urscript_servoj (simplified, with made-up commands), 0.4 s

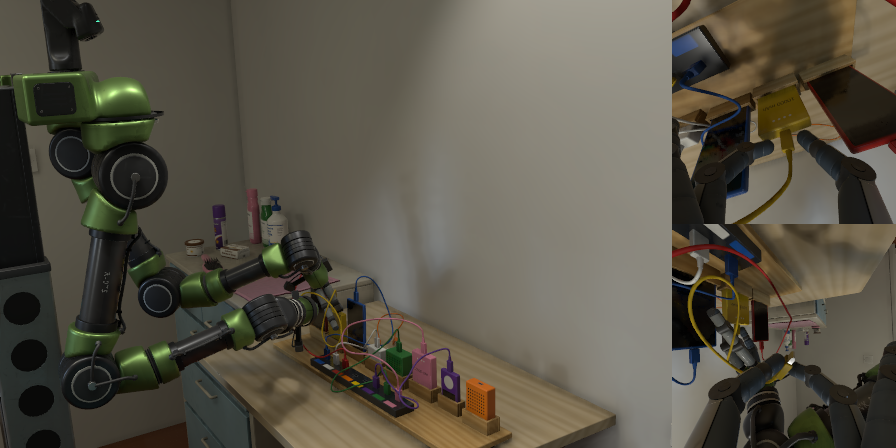R joints 4 -23 126 52 -40 -156, 457 -69 179, 36 88 -32, -93 36 -5, 47, tips 0 -8 146, 12 102 130, -12 11 146. L joints -34 18 94 123 97 96, 605 22 132, 45 5 -89, 32 92 21, 66, tips 0 23 147, 12 -103 128, -12 -17 141. Torso joints 583. Base. Camera -201 -1519 748, 46 86 -23, 88 -48 -5
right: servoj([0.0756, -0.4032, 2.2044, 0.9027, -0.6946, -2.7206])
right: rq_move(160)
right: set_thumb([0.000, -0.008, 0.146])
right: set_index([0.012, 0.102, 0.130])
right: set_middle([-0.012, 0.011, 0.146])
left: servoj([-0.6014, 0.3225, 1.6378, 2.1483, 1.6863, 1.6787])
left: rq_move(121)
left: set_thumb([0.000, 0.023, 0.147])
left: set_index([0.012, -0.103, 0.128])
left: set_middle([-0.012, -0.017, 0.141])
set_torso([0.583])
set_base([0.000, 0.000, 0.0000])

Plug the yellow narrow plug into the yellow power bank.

right: rq_move(191)
right: set_thumb([0.000, -0.003, 0.144])
right: set_index([0.012, 0.104, 0.128])
right: set_middle([-0.012, 0.002, 0.143])
left: rq_move(119)
left: set_thumb([0.000, 0.022, 0.146])
left: set_middle([-0.012, -0.022, 0.146])
